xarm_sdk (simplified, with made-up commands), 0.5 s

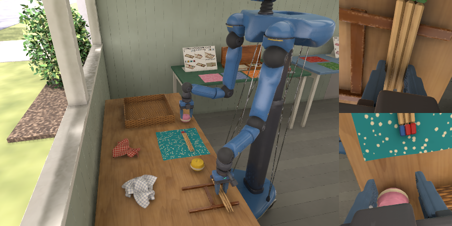R 410 -195 102, 0 0 -100, 100 -1 0, 60. L 419 454 26, 0 0 -100, -100 4 0, 31. Base. Camera 843 1220 929, -19 -86 -48, -97 22 -2
right.set_servo_cartesian([409.6, -194.7, 102.2, 179.9, 0.2, 89.6])
right.set_gripper_position(543)
left.set_servo_cartesian([418.9, 454.2, 25.6, 179.9, 0.0, -92.1])
left.set_gripper_position(279)
base.move(0.0, 0.0, 0.0)

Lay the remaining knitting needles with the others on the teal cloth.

right.set_servo_cartesian([409.7, -194.6, 102.1, 179.9, 0.2, 89.6])
left.set_servo_cartesian([420.3, 441.0, 62.2, 180.0, 0.0, -92.1])
left.set_gripper_position(253)
base.move(-0.1, 0.1, 0.0)
